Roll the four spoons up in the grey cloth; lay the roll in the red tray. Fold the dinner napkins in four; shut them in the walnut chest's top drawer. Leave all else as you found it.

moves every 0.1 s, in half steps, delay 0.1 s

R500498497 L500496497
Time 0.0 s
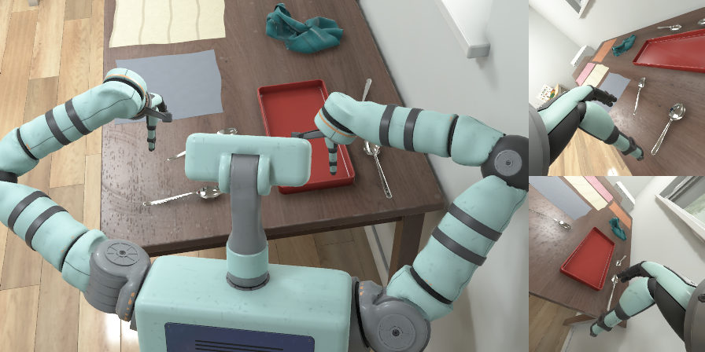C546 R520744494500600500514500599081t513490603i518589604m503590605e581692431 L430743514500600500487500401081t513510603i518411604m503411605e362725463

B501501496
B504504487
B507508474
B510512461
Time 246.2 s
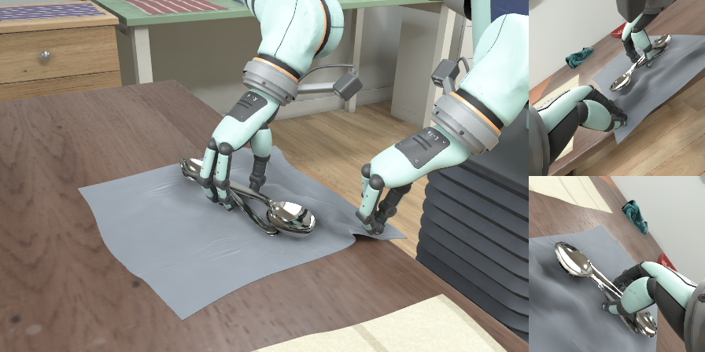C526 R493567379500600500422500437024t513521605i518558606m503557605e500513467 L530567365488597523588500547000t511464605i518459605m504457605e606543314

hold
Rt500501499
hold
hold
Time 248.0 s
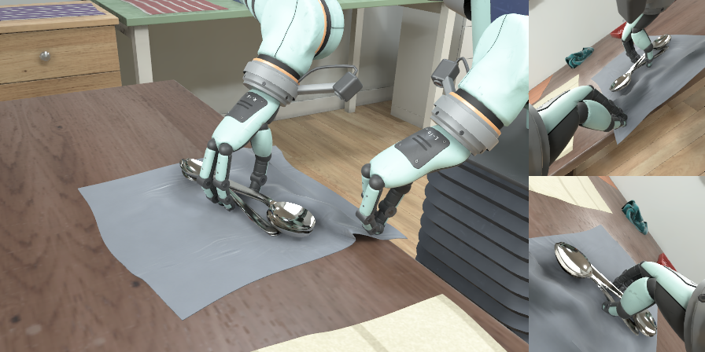C526 R493568379499600500422500437024t513521604i518557606m503557605e500513467 L530567365488597523588500547000t511464605i518459605m504458604e606543314

hold
hold
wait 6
Ri501501499
hold
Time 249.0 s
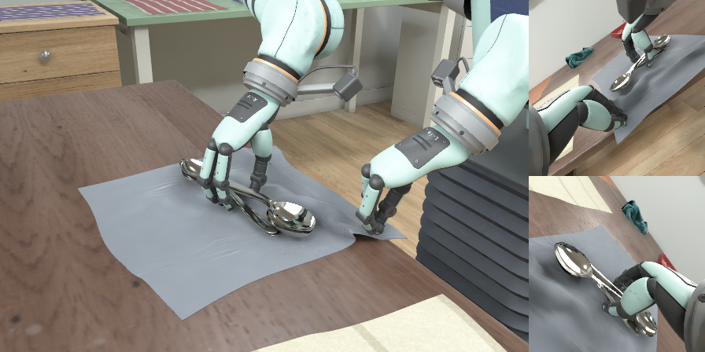C526 R493568379499600500422500437024t513521604i518557605m503557605e500513467 L530567365488597523588500547000t511464605i518459605m504458604e606543314

hold
Ri500502500
Rt500503500i499499500m500499500
Rt500508499i499496500m500498500
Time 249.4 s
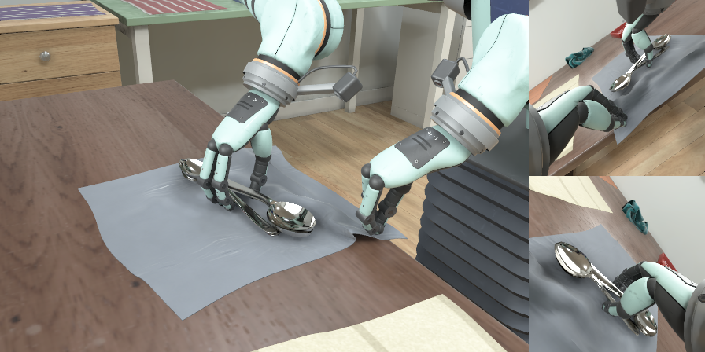C526 R493568379500600500422500437024t513521604i518558605m503557605e500513467 L530567365488597523588500547000t511464605i518459605m504458604e606543314

Rt501510498i499494499m500497499
Ri500495499m500497499
Rt500504499i500497500m500498500
Rt500501500i500499500
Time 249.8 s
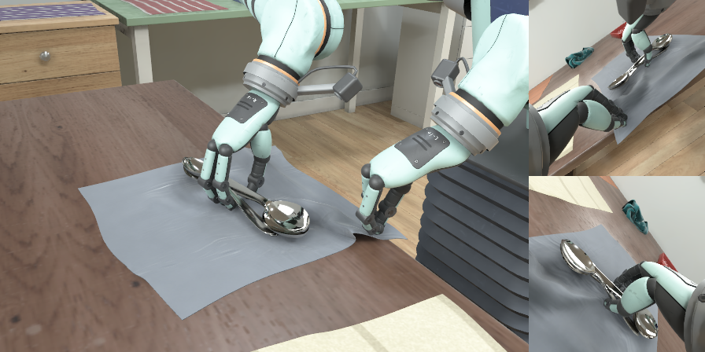C526 R493568379500600500422500437015t513527603i517555604m503555604e500513467 L530567365488597523588500547000t511464605i518459605m504458604e606543314

Rt500499501m500500501
hold
Rt500499500
hold
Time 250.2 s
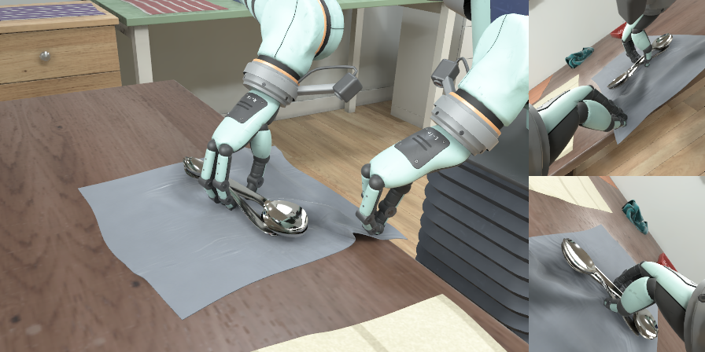C526 R493568379500600500422500437015t513527604i517555604m503554605e500513467 L530567365488597523588500547000t511464605i518459605m504458604e606543314

Rt499498500
hold
Ri500500501
hold
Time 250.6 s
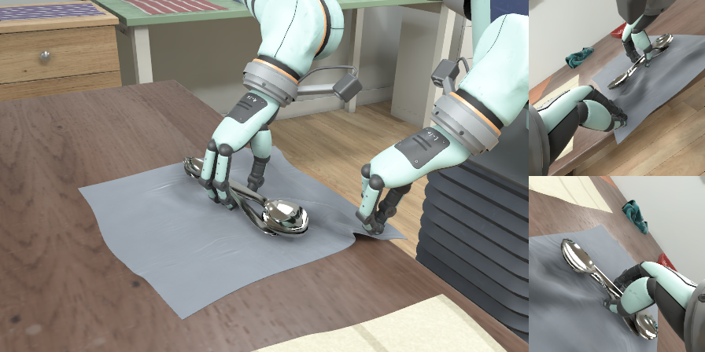C526 R493568379500600500422500437016t513526604i517555604m503554605e500513467 L530567365488597523588500547000t511464605i518459605m504458604e606543314

hold
hold
hold
hold
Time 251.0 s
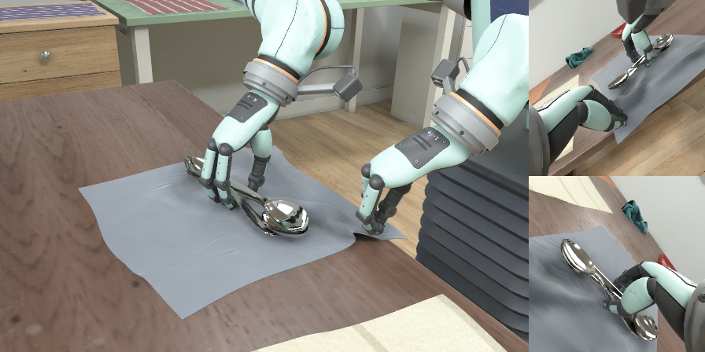C526 R493568379499600500422500437017t513525604i517555605m503554605e500513467 L530567365488597523588500547000t511464605i518459605m504458604e606543314

hold
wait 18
R503494501t500499500i500502500m500501500
R503486503t500495500i500505500m500505500
R501474504t500490501i500509500m500510500
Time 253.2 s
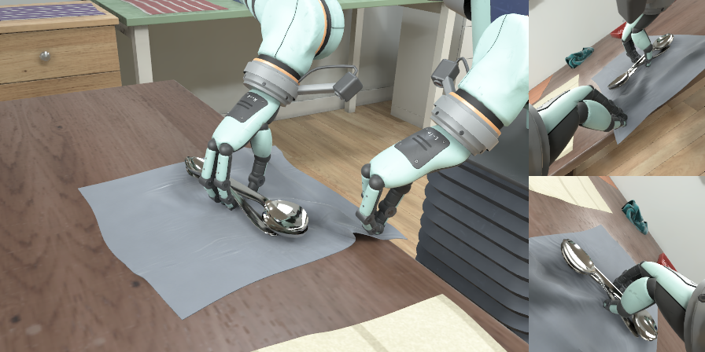C526 R494567379500600500422500437018t513524604i517556605m503554605e500513467 L530567365488597523588500547000t511464605i518459605m504458604e606543314

R501466504t500490501i500508500m500510500
R505466507496500501500t500492500i500506500
R505468515495502504500t500496500
R507474525492504507500
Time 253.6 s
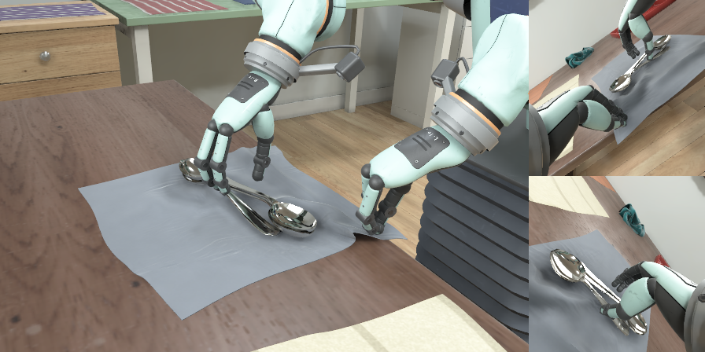C526 R494562380499600499422499437038t513514605i517565605m503564605e499510469 L530567365488597523588500547000t511464605i518459605m504458604e606543314

R511482530491504510500m500501500
R513486536489504512500
R513488538488506513500
R514488540488506513500
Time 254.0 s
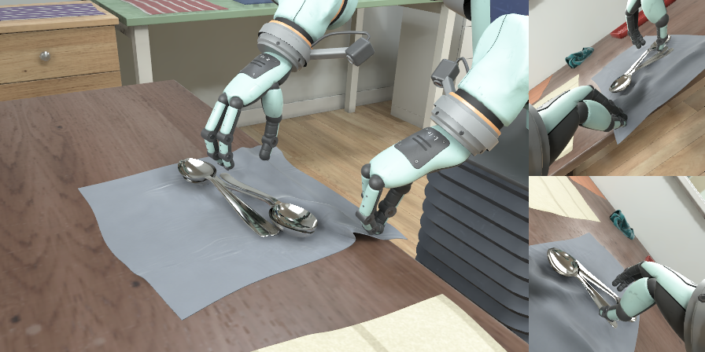C526 R495557386492599492421489440041t513513605i517566605m503566605e498508476 L530567365488597523588500547000t511464605i518459605m504458604e606543314

R516488539488506513500
R515488537488506515500
R513488538488506515500
R513490538488506513500
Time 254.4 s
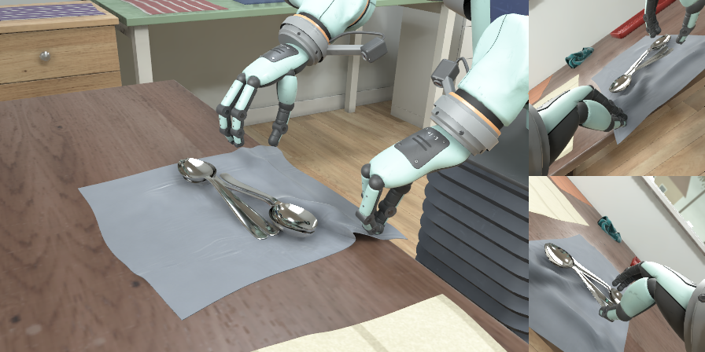C526 R498555394480597483420474445041t513513605i517566605m503566605e498508483 L530567365488597523588500547000t511464605i518459605m504458604e607543314

R513496538489506512500
R513502536489506517500
R512510534490506519500e501522515
R513518531488504519500e502528512
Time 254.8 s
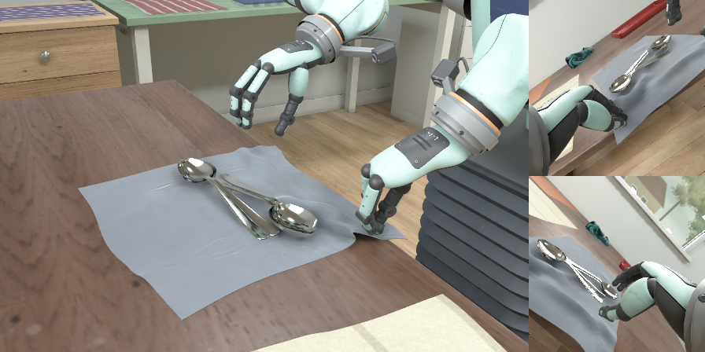C526 R500554402469592475422460452041t513513605i517566605m503566605e498511490 L530567365488597523588500547000t511464605i518459605m504458604e606543314

R513522531488504521500
R513524531488504521500
R512526530488502521500
R512524530488502521500
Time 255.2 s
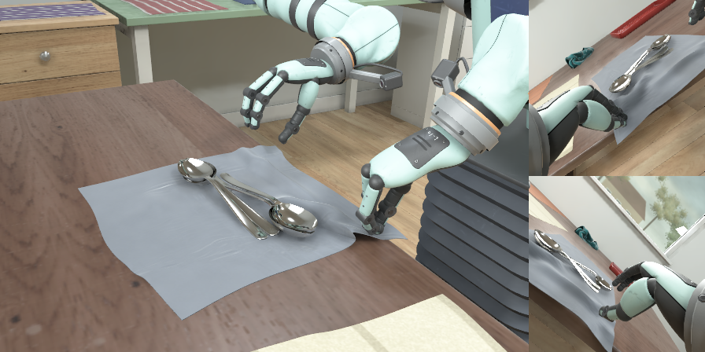C526 R502559408454583468428445459041t513513605i517566605m503566605e499519493 L530567365488597523588500547000t511464605i518459605m504458604e607543314

R512524528490504519500
R510528524491504516500
R508530516494502513500e514546514
R503530509496500508500e510536511
